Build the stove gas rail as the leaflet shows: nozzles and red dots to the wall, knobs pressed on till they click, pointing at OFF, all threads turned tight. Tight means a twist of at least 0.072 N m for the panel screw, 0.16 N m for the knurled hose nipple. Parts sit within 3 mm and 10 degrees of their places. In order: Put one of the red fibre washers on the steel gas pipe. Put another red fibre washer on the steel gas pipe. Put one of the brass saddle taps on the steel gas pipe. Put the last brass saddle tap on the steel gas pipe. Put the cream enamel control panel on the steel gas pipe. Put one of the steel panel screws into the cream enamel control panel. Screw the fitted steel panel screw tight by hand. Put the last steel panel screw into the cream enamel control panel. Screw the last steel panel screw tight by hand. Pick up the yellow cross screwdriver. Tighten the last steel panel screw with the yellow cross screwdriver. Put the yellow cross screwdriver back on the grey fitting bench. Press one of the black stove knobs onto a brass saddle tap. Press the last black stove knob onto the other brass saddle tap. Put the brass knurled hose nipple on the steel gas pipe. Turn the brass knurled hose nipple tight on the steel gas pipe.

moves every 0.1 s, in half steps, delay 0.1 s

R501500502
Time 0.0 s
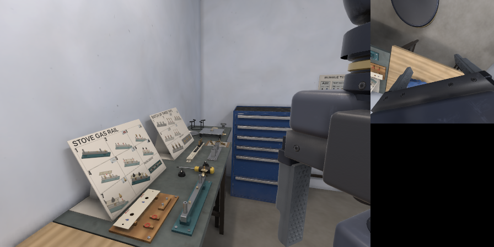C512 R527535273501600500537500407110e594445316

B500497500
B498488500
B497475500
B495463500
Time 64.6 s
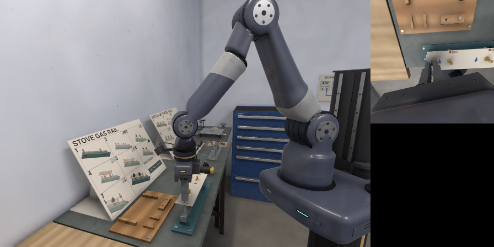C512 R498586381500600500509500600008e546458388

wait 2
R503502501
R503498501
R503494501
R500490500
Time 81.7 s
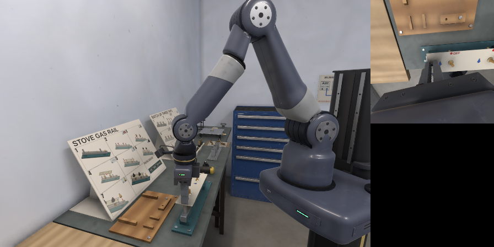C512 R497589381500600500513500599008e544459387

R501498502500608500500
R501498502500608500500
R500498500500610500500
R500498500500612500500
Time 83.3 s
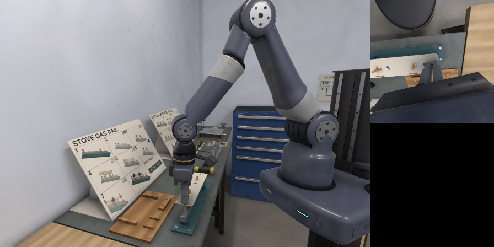C512 R498589381501600500477500403008e544459387

R499498503501608502500
R499498503500610500500
R499498503498612501500
R499498503498610501500
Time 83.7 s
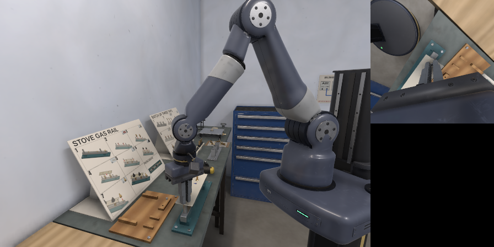C512 R498589381501600500412500453008e544459387

R499498503500610500500
R499498503500608500500
R499498503500610500500
R499498503500610500500
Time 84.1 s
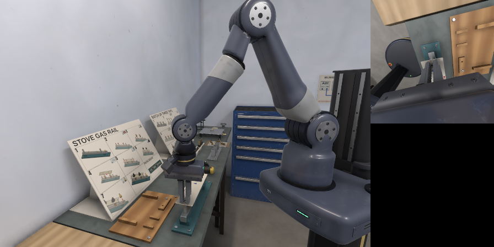C512 R498589381500600499406501533008e544459388

R499498503500608500500
R501498502500602500500
R501498502500564500500
R501498502501522502500
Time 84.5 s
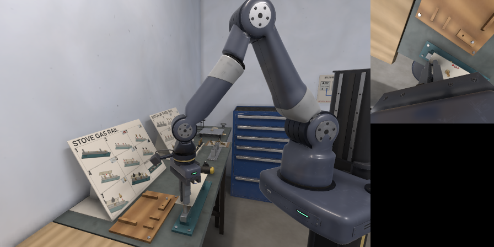C512 R497589381500600499459501591008e544459388

hold
hold
R501498502502500499510
R501498502502500499507
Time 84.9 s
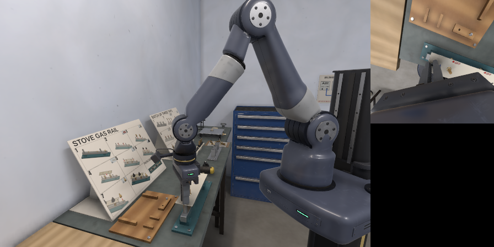C512 R497589381500600499469500595008e544459388

R501498502500500500500
hold
R503500501500492500500
R502500499500454500500
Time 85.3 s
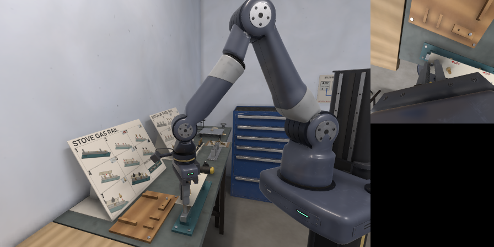C512 R497589381500600500469500595015e544459388

R500498500500412500500
R501498502500392500500
R501500502500390500500
R502500499500390500500
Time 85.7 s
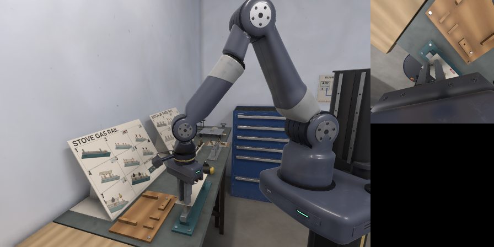C512 R497589381500600500423500564015e544459388

R502498499501392502500
R503498501501390502500
R501500502502390499500
R501500502502390499500
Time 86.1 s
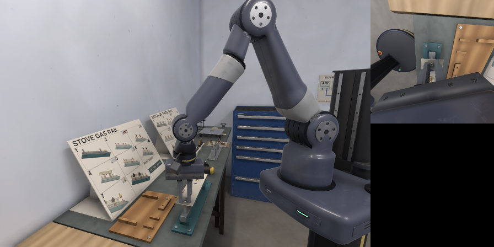C512 R498589381500600500401500487015e544459388

R500498500500390500500
R500498500500390500500
R501500502500392500500
R503500501500392500500
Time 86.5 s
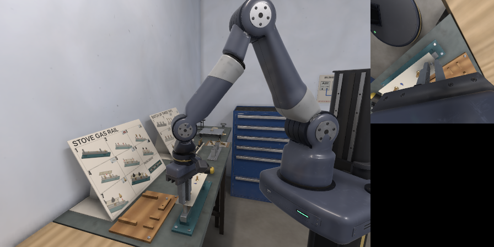C512 R497588381500600500445500417015e544459388

R503500501500390500500
R500498500501388502500
R500498500501392502500
R502498499502392499500
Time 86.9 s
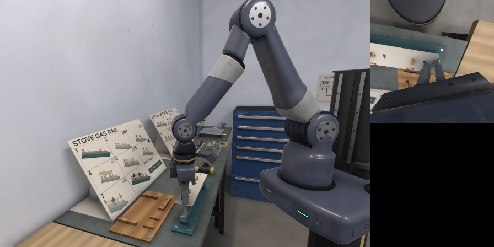C512 R497589381500600500525500403015e544459388

R503500501502390499500
R501500502500390500500
R501500502500390500500
R500498500501388502500
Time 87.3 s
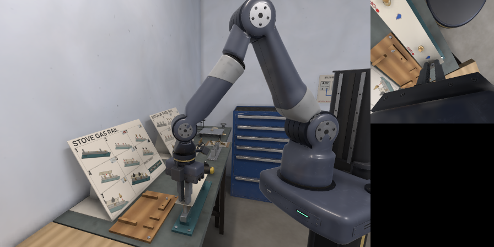C512 R497589381500600500588500452015e544459388

R502498499501390502500
R503500501500390500500
R501500502500390500500
R501498502501392502500
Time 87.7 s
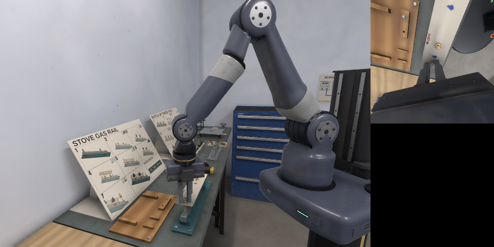C512 R498589381500600500594500535015e544459388

R500498500501392502500
R500500500502390499500
R500500500502396499500
R503498501500438500500
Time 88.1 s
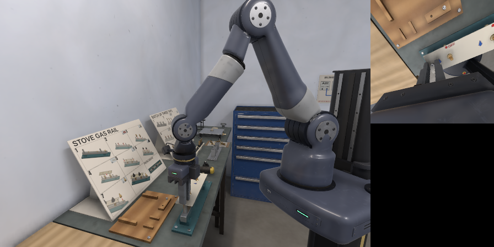C512 R497589381500600500537500593015e544459388

R503498501
hold
R500500500500500500485
hold
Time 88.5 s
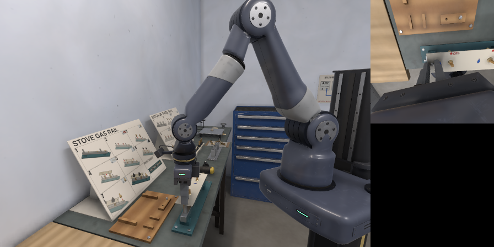C512 R497589381500600500511500599015e544459388

hold
hold
R503500501500508500500
R503500501498546501500
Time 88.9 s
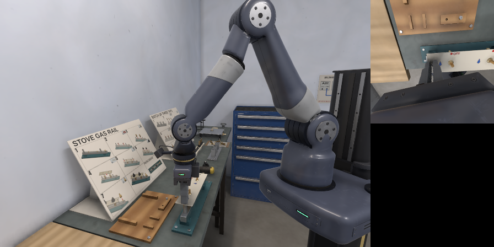C512 R497589381500600500510500599008e544459388

R503500501498588501500
R503500501500608500500
R503500501500608500500
R500498500500608500500
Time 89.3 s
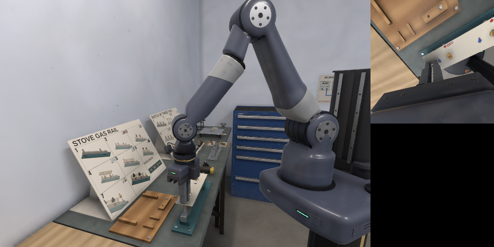C512 R497589381500600500562500579007e544459388

R500498500499610498500
R500498500497610499500
R500498500498612501500
R500498500500610500500
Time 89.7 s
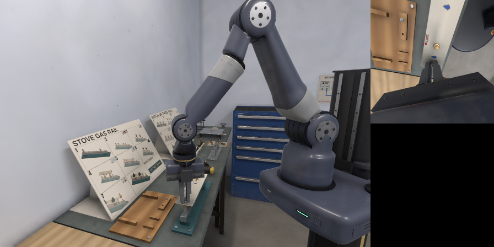C512 R498589382500600500600500508007e544459388

R499498498500608500500
R497498499498612501500
R497498499498612501500
R498498501498612501500
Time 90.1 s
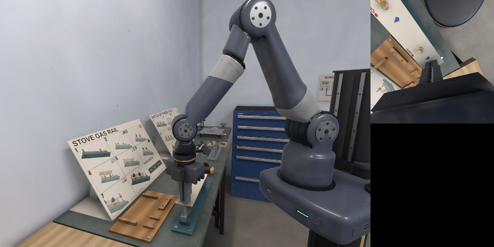C512 R498589381501600500573500432007e544459388

R498498501499610503500
R498498501499610503500
R496498501500612500500
R496498501500610500500
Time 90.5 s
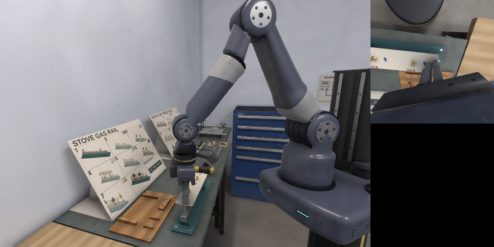C512 R498589381500600500498500400007e544459388

R496498501499610503500
R497498503499612503500
R497498503498610501500
R497498503500610500500
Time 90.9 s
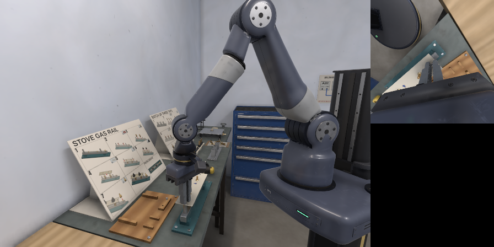C512 R498589381500600500424500435007e544459388

R499498503501610502500
R499498503501612502500
R500498504500610500500
R500498504500610500500
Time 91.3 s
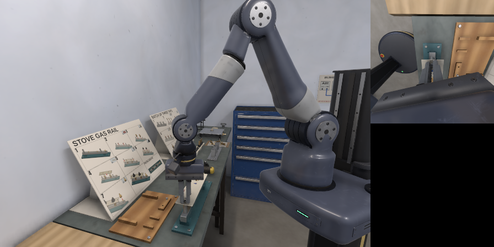C512 R498589381500600500401500513007e544459388

R500498504500610500500
R501498504500610500500
R501498504500604500500
R501498502500566500500
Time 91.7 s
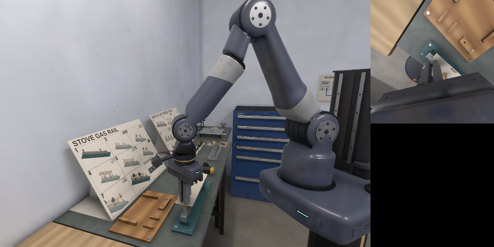C512 R497589381500600500443500582007e544459388

hold
hold
R501498502500500500500
R501498502500500500510
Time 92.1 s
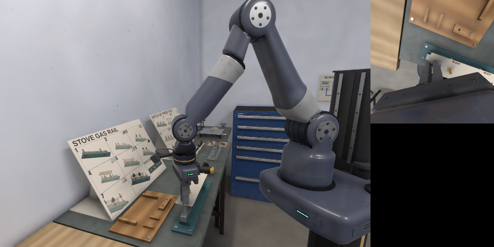C512 R497589381500600500469500595007e544459388

R501498502500500500508
hold
hold
R503498501500492500500
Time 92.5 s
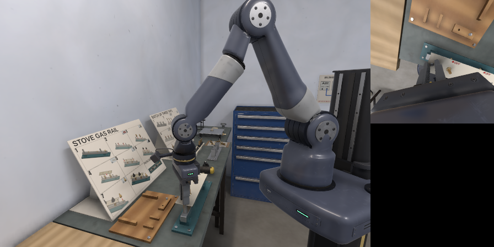C512 R497589381500600500469500595015e544459388

R503498501500456500500
R501500502500416500500
R500500500500400500500
R500500500501396502500
